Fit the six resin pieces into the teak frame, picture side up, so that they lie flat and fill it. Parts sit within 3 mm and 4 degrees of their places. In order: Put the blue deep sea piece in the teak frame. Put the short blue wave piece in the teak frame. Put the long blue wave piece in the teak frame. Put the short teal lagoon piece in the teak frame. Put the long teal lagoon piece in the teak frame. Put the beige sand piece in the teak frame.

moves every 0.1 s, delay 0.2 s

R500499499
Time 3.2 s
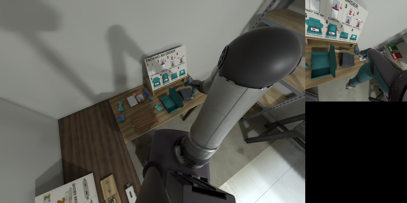C562 R573656355500600500518500598096t515488623i521606624m504606625r487607622l472604602e545531286

hold
Ri501500500r500489501l500498501
Ri502500500m501500500r500458494l502476507
R501500498m502500500r502436467l506446496
Rr503448447l507438468
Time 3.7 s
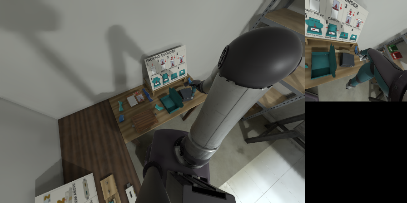C562 R573656355500600500518500598096t515488623i521606624m504606625r487605622l472604602e545531286

Ri501500500r502475456l504461454
Rl502488462
hold
Rr500501495l501500494
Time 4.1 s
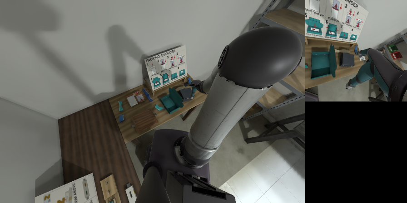C562 R574656355500600500518500598096t515488623i523605624m506606625r490540572l478538570e545531286

Rl500500498 B502495500
B507483500
B514468500
B518458499
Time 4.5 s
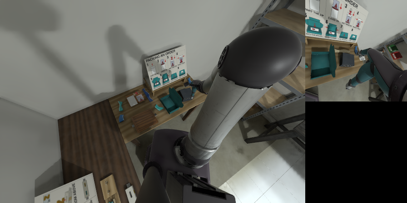C562 R574656355500600500518500598096t515488623i524605624m506606625r490540567l479539560e546531286

B519457499
B515465499
B508480500
hold
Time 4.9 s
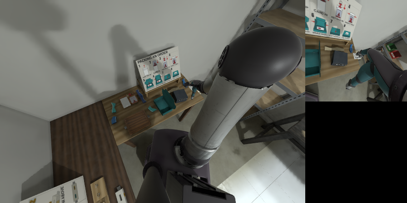C562 R573656355500600500518500598096t515488623i524605624m506606625r490540567l478539560e542531285

hold
hold
hold
hold
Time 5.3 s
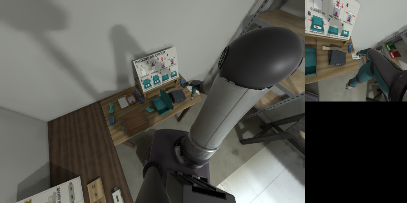C562 R573656355500600500518500598096t515488623i524605624m506606625r490540567l478539560e546531286

hold
hold
hold
R500500499
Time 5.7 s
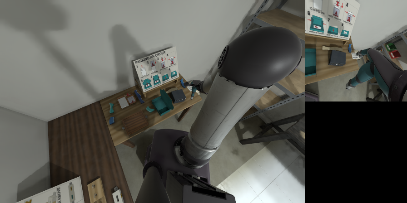C562 R573656355500600500518500598096t515488623i524605624m506606625r490540567l478539560e545531286

R500504499e500505500
R501511499e500512500
R501521498e500521501
R500529498e499527504
R500532498e498530506
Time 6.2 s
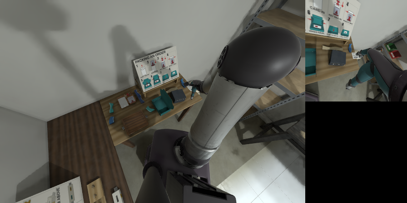C562 R574656355500600500518500598096t515488623i524605624m506606625r490540567l478539560e545531286

R500532499e498530506
R501528499e499528502
R500527499e500527501
R500525499e501526499
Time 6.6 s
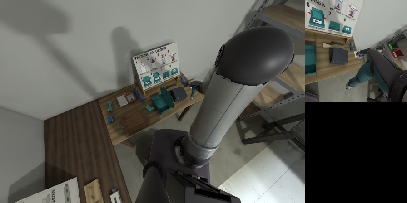C562 R574658355500600500518500598096t515488623i524605624m506606625r490540567l478539560e545531288

R500525499e500526499
R501526499e500527499
R501523499e501526495
R500517499e502521492
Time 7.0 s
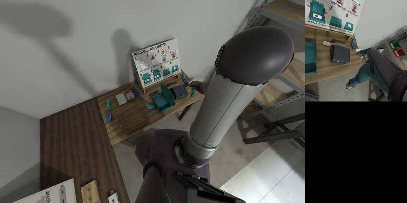C562 R573658355500600500518500598096t515488623i524605624m506606625r490540567l478539560e545531288

hold
hold
R501500498
hold
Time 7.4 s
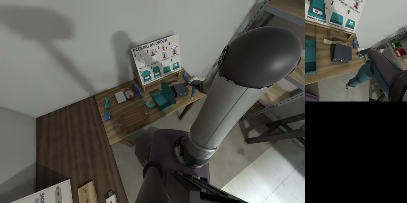C562 R573656355500600500518500598096t515488623i524605624m506606625r490540567l478539560e545531286

hold
R495499499500501500500t500509501i500488501m500491500
R487497500500502500500t500512501i500485501m500488500
R472494501501504500500t500513501i500487500m500488500
R460491501501506500500t500512500i500489500m500488500
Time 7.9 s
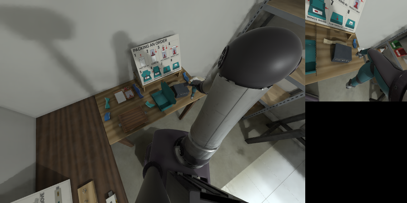C562 R573656355500600500518500598092t515492624i524598626m506602625r490540567l478539560e545531286

R453491501501507500500t500513500i500489500m500488500
R453492500501507500500t500512500i500495500m500488500
R455493501501507500500t500505500i500495500m500495500
R455494502501506499500t500499500i500499500
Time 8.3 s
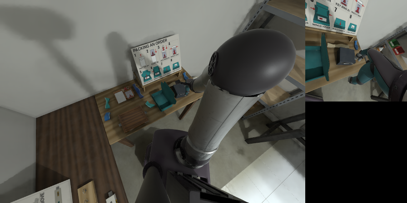C562 R562654356500600501524499597065t515506624i524585625m506588625r490540567l478539560e539530282

R452495503501506499500t500509499i500493499m500496499r500500498l501500499
R449497503502506499500t500502500i500499500m501498500r500500499l501500500
R442500504502508500500t501512499i500494500m500493499r500500498l500500499
R435505505502509500500t500497500i500502500m500500501r500500501l500500501
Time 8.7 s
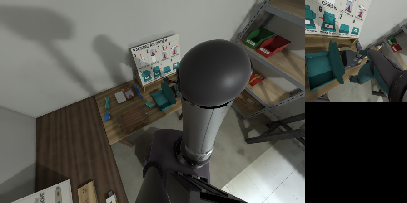C562 R545652357501600502532498595050t515515624i524578625m506581625r490540566l479539559e524531277

R429511506502510500500i500502500m500501500
R427517507502511499500r500500501
R427523507501512499500
R429528507501512499500
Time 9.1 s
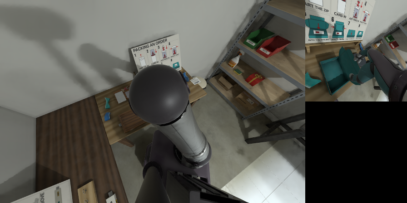C562 R527653359502600504541496591048t515516624i524579625m506579625r490540566l479539560e504537272

R431533508501512500500
R433537508501512500500e454548503
R436540509501513500500e458551507
R438543510501513499500e462554510
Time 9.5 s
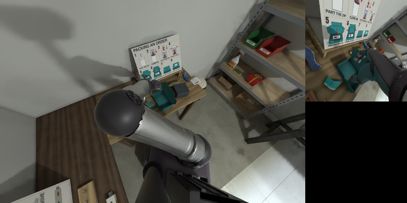C562 R500663362504600505554494584052t515513624i524580625m506580625r490540566l479539560e485551270

R442547512502512499500
R446551514502511499500
R457553516501510500500
R471552517501508500500
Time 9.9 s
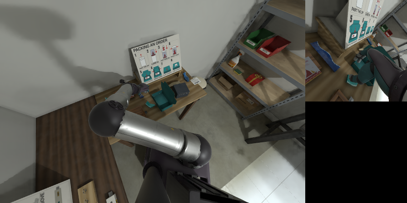C562 R480678366506600506566492575052t515513624i524580625m506580625r490540566l479539560e472569273

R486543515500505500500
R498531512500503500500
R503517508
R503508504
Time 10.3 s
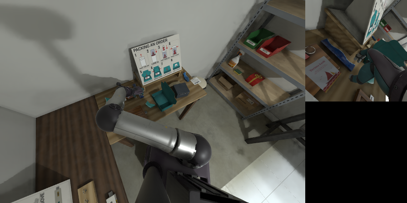C562 R471693371507600506572491569052t515513624i524580625m506580625r490540566l479539560e465588279

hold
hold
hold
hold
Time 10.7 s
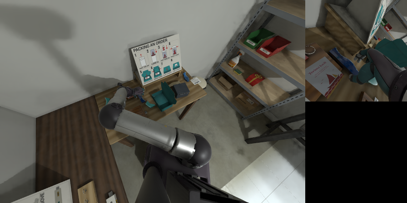C562 R471697373507600506573491568052t515513624i524580625m506580625r490540566l479539560e465592283

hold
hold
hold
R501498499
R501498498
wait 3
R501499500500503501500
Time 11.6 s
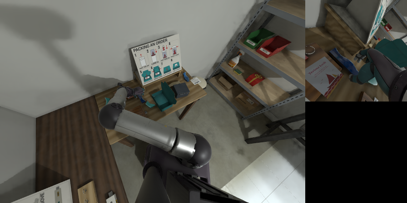C562 R471697373507600506573491568052t515513624i524580625m506580625r490540566l479539560e465592282

R502498501500507502500
R503498503500515505500
R504498504500521507500
R505499505500526508500
R505499506501527508500
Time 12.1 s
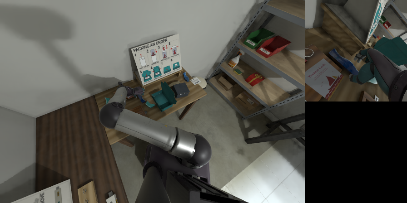C562 R471697374505600505578493563052t515513624i524580625m506580625r490540566l479539560e465592284

R504499504501523506500
R503498503501516505500
R502498501500509503500
hold
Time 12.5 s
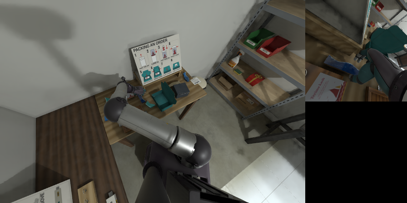C562 R472697375499600505591499541052t515513624i524580625m506580625r490540566l479539560e467593290

hold
hold
R502505500500501500500
R502511500500502500500
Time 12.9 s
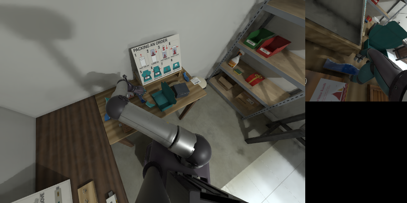C562 R472696376496600506595502530052t515513624i524580625m506580625r490540566l479539560e468593292

R502516500
R501516500
R501513499
R501510499501500500500
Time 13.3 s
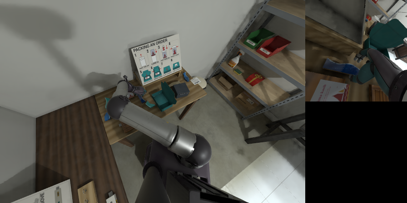C562 R473699376496600506596502529052t515513624i524580625m506580625r490540566l479539560e468596293

hold
hold
hold
hold
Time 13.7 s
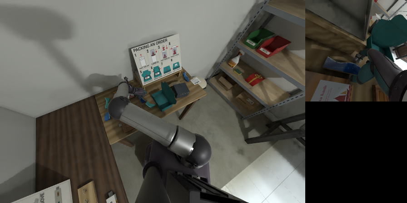C562 R473704376496600506596502528052t515513624i524580625m506580625r490540566l479539560e468599294

R500499499t500506500i500495500m500495500
R499499498
R498499498i500495500
R498499498t500499500i500495500m500495500
Ri500495500
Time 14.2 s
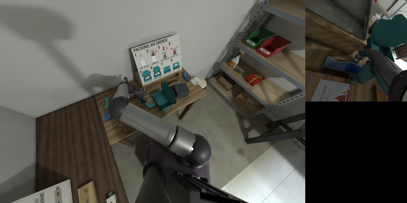C562 R472704376496600506596502528043t515518624i524576625m506576625r490540566l479539560e468599294

Ri500495500m500495500
R500499499i500495500m500495500
Ri500495500
Ri500495500m500495500
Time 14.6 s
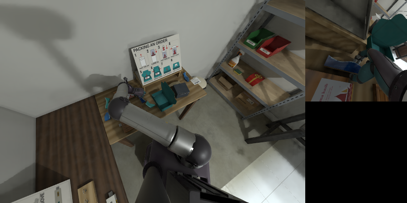C562 R472704376496600506596502528039t515516624i524570625m506571625r490540566l479539560e468599294

Ri500495500m500495500
Ri500499500m500495500
Rt500503500i500499500m500500499
R501496499t501511499i499497499m500498499r500500498l500500498
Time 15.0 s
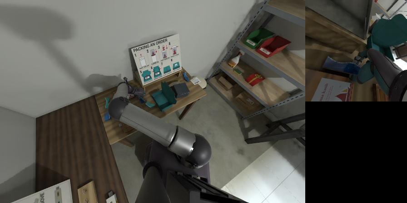C562 R472704376496600506596502528036t515515624i524565626m506566625r490540566l479539560e468599294

R501490499t501518498i499493498m500496498r500500497
R502483498500499500500t501519496i499491497m500492497l501500497
R504478496500498500500t501517497r500500497l501501497
R510474491500493500500t501518497i499489497m499490497r500500497
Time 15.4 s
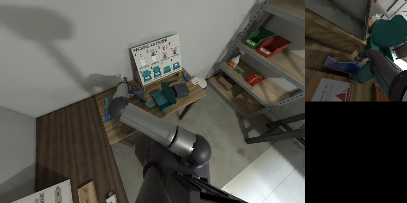C562 R472702376496600506596502528033t515518624i524566626m506566625r490540564l478539558e468598293

R518472484500486500500l501500498
R526469476500477500500r500500497l500500498
R531468470500470499500
R532468466500465499500t502520496m500492497r500501497l500500498
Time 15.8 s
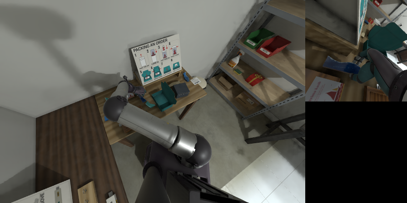C562 R475694373496600506593502538032t515517624i524565625m506565625r490540561l479540555e468590289

R529470465501461499500
R524473466501460499500r500501497l500501498
R518477468502459499500
R512480471502459499500
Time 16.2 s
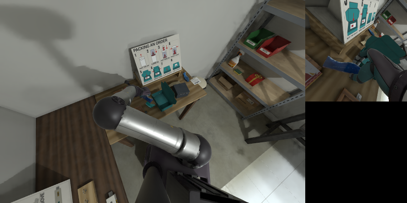C562 R485684363494600504570501571032t515517624i524565625m506565625r490541558l479540553e471572278

R507482474502458499500r500501499l500501499
R502484477503458499500
R498486478503458499500
R495488480503458500500e516483502
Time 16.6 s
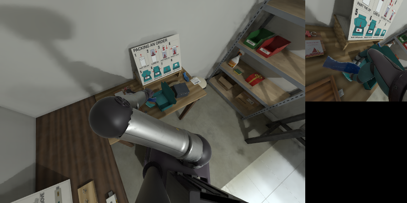C562 R489678355494600504535499594032t515517624i524565625m506565625r490541557l478541552e478559270

R492489481502458501500e518484509
R490491482502458501500
R488491483501458501500
R487492484501458501500
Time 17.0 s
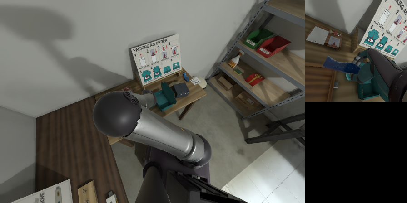C562 R487674348493600504481495598032t515517624i524565625m506565625r490542556l478542551e483553270

R487492485500458501500e517492524
R486493486500458501500e513497523
R485494486500457501500e509500522
R484495486499457501500e507503520
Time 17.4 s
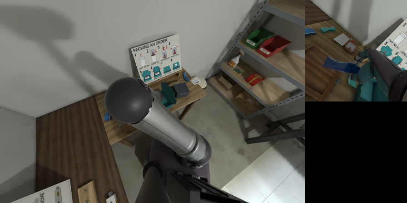C562 R482671342492600501438494578032t515517624i524565625m506565625r490542556l478542551e489549276

R485495487499458500500e504505518
R485496488499458499500e500507516
R485496489499458499500e496509515
R484498489499458498500
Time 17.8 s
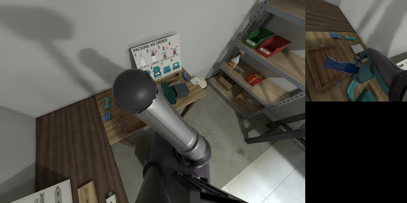C562 R477670338492600497411494545032t515517624i524565625m506565625r490542556l478542551e492549282

R484499490499458498500
R484501490500458497500
R485502491501458497500
R485504491501458497500
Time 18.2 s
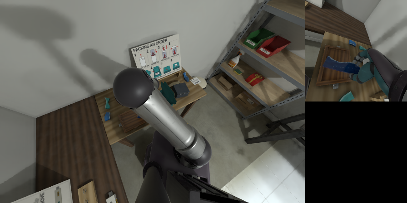C562 R472669334496600493400496497032t515517624i524565625m506565625r490542556l478542551e490552286

R485506492501458498500e482522506
R485508493501458498500
R485510494502458498500
R486512494502458498500
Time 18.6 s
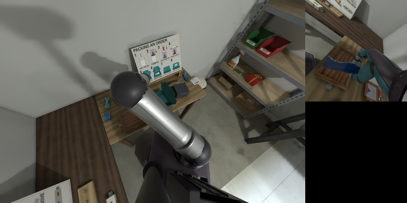C562 R466671331503600494416500446032t515517624i524565625m506565625r490542556l478542551e486558289

R486514495502458498500
R487516495501458499500
R487518496501458499500
R488521496501458500500
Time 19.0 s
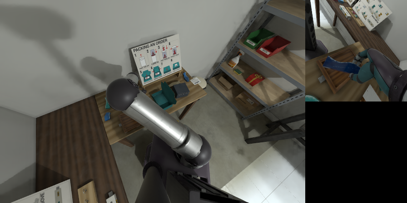C562 R462675330507600499446503416032t515517624i524565625m506565625r490542556l478542551e480566290

R488525497501458500500
R489529498501461500500
R490534498500465500500
R493534499500474500500
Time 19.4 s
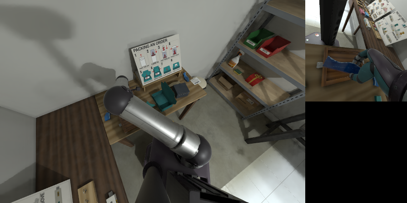C562 R457683329507600504498504400032t515517624i524565625m506565625r490542556l478542551e475575290

R496529498500484501500
R498520498
hold
R501503499501499500500
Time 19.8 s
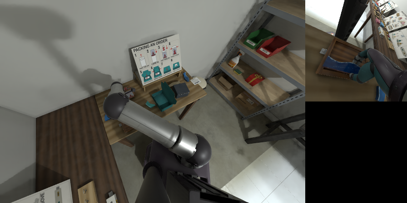C562 R455694329505600505526504404032t515517624i524565625m506565625r490542556l478542551e470585290

hold
hold
hold
hold
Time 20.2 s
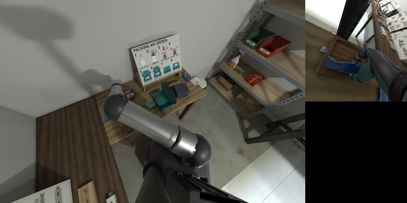C562 R455696329505600506528504404032t515517624i524565625m506565625r490542556l478542551e469587290

hold
R501502497499500502500
R501506494498500503500
R502509494498500503500
R502510496
R502507499
R503504500
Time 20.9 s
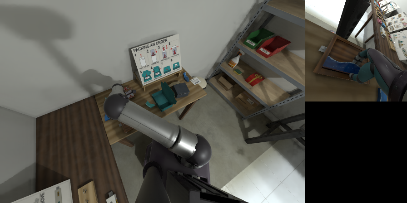C562 R455697328503600505528504404032t515517624i524565625m506565625r490542556l478542551e469587291

R502503500501500499500
R501504499502500498500
R500503499502500497500
hold
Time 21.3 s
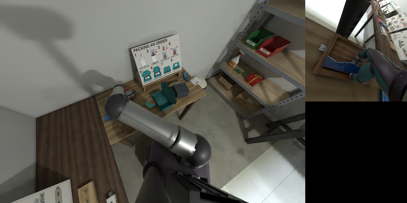C562 R455700328502600504528503404032t515517624i524565625m506565625r490542556l478542551e469589291

R501500499
hold
hold
Rt501510499i499495499m500496499
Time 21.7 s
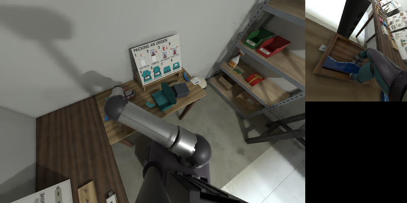C562 R455701328505600506528504404032t515517624i524565625m506565625r490542556l478542551e468590291

Rt501500500i500499500m500499500
Rt500498500i500502500m500502500
Rt500496500i500504500m500504500
Rt500493500i500514500m500513500r500499502l500499501
Rt500493500m500513500l500500503
Ri500508500m500509500r500499506l501498505
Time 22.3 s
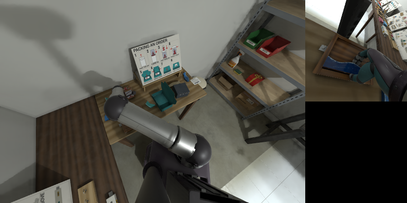C562 R455701328505600506528504404038t515515624i524568626m506568626r490542556l478542551e468590290

Rm500502500r500499504l500499503
Rl501498504
Rr500500502
Rt501500500r500500502l501499503
